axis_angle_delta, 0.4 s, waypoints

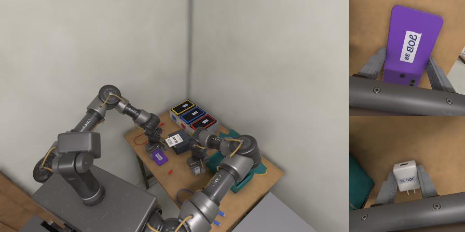R 499 -176 18, 0 0 -100, -77 63 0, 35. L 496 83 12, 0 0 -100, -90 43 0, 70. Base. Camera -64 -352 1018, 63 34 -70, 45 -89 -3

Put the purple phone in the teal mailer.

right position: -0.4 -0.5 6.2; rotation: 0.07 -0.14 -0.99 17.8; gripper: 2.7
left position: 1.5 -0.7 7.9; rotation: 0.00 0.01 1.00 5.7; gripper: 6.0
base: 0.0 0.0 0.0
